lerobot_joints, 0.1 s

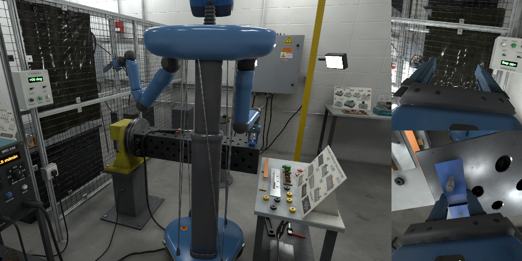R joints 27 -10 110 0 -101 -11, 340 -349 167, -1 0 -100, 27 96 0, 45. L joints 60 35 135 1 -105 0, 346 676 670, 46 78 -42, -86 50 0, 94. Torso joints 769. Base. Camera -1322 13 791, 95 4 -31, 4 -100 1
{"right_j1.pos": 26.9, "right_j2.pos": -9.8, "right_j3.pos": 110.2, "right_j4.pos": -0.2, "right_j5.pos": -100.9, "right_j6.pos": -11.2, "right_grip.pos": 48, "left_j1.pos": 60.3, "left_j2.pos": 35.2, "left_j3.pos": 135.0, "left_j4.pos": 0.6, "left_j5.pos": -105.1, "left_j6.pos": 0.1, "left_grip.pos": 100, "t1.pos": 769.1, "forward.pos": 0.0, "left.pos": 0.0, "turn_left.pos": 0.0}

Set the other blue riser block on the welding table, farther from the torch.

{"right_j1.pos": 27.0, "right_j2.pos": -9.8, "right_j3.pos": 110.3, "right_j4.pos": -0.2, "right_j5.pos": -101.0, "right_j6.pos": -11.3, "right_grip.pos": 60, "left_j1.pos": 60.3, "left_j2.pos": 35.1, "left_j3.pos": 135.1, "left_j4.pos": 0.6, "left_j5.pos": -105.1, "left_j6.pos": 0.1, "left_grip.pos": 100, "t1.pos": 769.2, "forward.pos": -0.1, "left.pos": 0.0, "turn_left.pos": 0.0}
